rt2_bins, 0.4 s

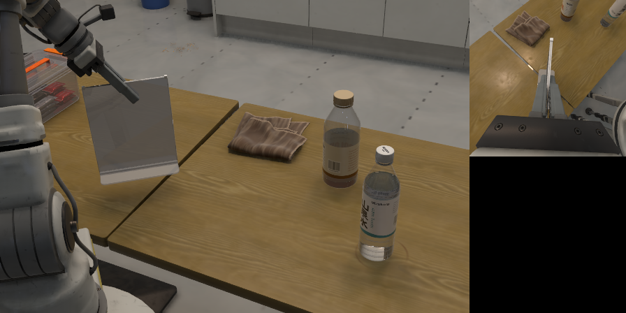R 224 459 226, 56 -6 -83, -11 -99 0, 4. Camera 110 -642 801, 23 80 -56, 95 -31 -6

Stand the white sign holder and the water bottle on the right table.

0 66 164 126 128 128 168 254
